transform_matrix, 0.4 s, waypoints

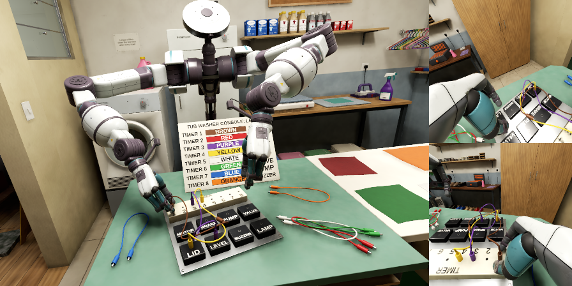R 738 -232 59, 1 53 -85, 100 -2 0, 13, tips 22 34 153, 23 81 155, 8 55 93. L 830 19 184, -10 -24 -97, -99 5 9, 21, tips 21 -29 153, 22 -87 155, 8 -55 93. Base. Camera 1442 -127 536, -93 8 -35, 11 99 -7
right matrix: 0.014 1.000 0.013 0.738 0.849 -0.019 0.529 -0.232 0.529 0.004 -0.849 0.059; gripper: 0.013; thumb: 0.022 0.034 0.153; index: 0.023 0.081 0.155; middle: 0.008 0.055 0.093
left matrix: -0.022 -0.995 -0.100 0.830 -0.970 0.046 -0.239 0.019 0.242 0.091 -0.966 0.184; gripper: 0.021; thumb: 0.021 -0.029 0.153; index: 0.022 -0.087 0.155; middle: 0.008 -0.055 0.093
base: 0.000 0.000 0.000

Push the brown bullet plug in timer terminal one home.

right matrix: 0.014 1.000 0.013 0.738 0.848 -0.019 0.529 -0.232 0.529 0.004 -0.849 0.059; gripper: 0.001; thumb: 0.021 0.042 0.154; index: 0.024 0.070 0.155
left matrix: -0.022 -0.995 -0.100 0.830 -0.970 0.046 -0.239 0.019 0.242 0.091 -0.966 0.183; thumb: 0.021 -0.030 0.154; index: 0.023 -0.087 0.154; middle: 0.008 -0.054 0.093
